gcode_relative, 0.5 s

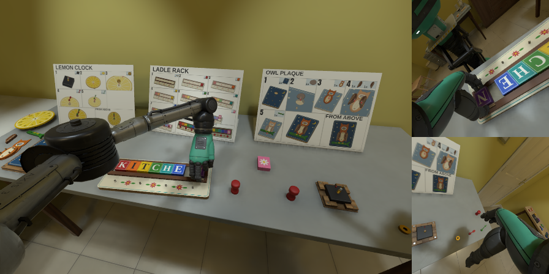R 421 -412 270, -1 0 -100, 69 -72 -1, 96, tips 15 -12 123, 21 106 124, 4 106 125, -13 107 122, -28 104 102. L 514 130 35, 5 0 -100, 100 6 5, 40, tips 15 -19 125, 24 -74 125, 6 -74 125, -10 -43 56, -22 -42 51. Base. Head 11 32. Camera 149 17 494, 75 17 -63, 20 -98 -3

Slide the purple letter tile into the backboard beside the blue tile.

T2 G91 G1 X-0.5 Y-1.0 Z-2.1 A0.1 B2.6 C0.0 S24.9
T2 M100 (thumb) 0.0 -1.1 -0.5
T2 M100 (index) 1.0 0.1 0.2
